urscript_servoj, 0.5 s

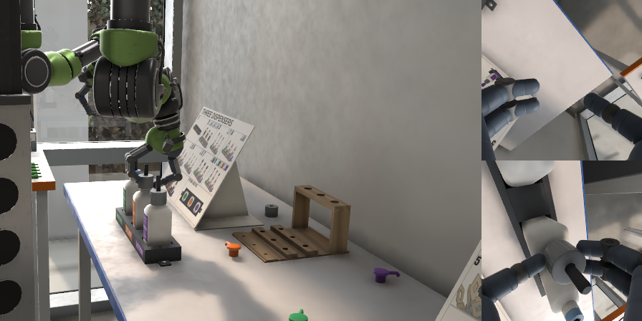R joints -46 -14 106 -16 -88 -108, 263 -1 131, -36 18 -92, -82 42 40, 30, tips 0 -24 128, 12 23 130, -12 24 131. L joints 18 -7 118 -42 -107 -102, 367 385 242, 0 0 -100, -34 94 0, 45, tips 0 32 130, 12 -31 131, -12 -31 131. Torso joints 817. Base. Camera -479 -1051 464, 69 69 -20, 71 -70 5
servoj([-0.7983, -0.2371, 1.8559, -0.2755, -1.5357, -1.8767]) # right
rq_move(193) # right
set_thumb([0.000, -0.024, 0.128]) # right
set_index([0.012, 0.023, 0.130]) # right
set_middle([-0.012, 0.024, 0.131]) # right
servoj([0.3071, -0.1229, 2.0520, -0.7342, -1.8700, -1.7791]) # left
rq_move(163) # left
set_thumb([0.000, 0.032, 0.130]) # left
set_index([0.012, -0.031, 0.131]) # left
set_middle([-0.012, -0.031, 0.131]) # left
set_torso([0.817])
set_base([0.000, 0.000, 0.0000])

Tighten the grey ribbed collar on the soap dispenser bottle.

servoj([-0.8170, -0.2960, 1.9017, -0.1677, -1.8422, -0.6527]) # right
rq_move(224) # right
set_thumb([0.000, -0.015, 0.125]) # right
set_index([0.012, 0.016, 0.127]) # right
set_middle([-0.012, 0.016, 0.128]) # right
servoj([0.3067, -0.1222, 2.0508, -0.7345, -1.8701, -1.7787]) # left
rq_move(164) # left
set_thumb([0.000, 0.032, 0.129]) # left
set_index([0.012, -0.031, 0.130]) # left
set_middle([-0.012, -0.031, 0.130]) # left
set_base([0.000, 0.000, -0.0002])
